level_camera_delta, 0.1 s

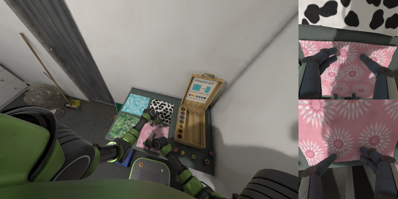R 11 948 177, 0 100 0, 95 0 -30, 56, tips 0 -37 145, 12 36 147, -12 36 147. L 67 947 362, 0 100 0, 95 0 -30, 56, tips 0 37 146, 12 -35 146, -12 -35 146. Base. Camera 974, 0 82 58, 100 0 0

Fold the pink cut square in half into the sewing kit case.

R500505500500500500501t500500500i500500500m500500500 L499506500500500500501t500501500i500500500m500500500 B500500500
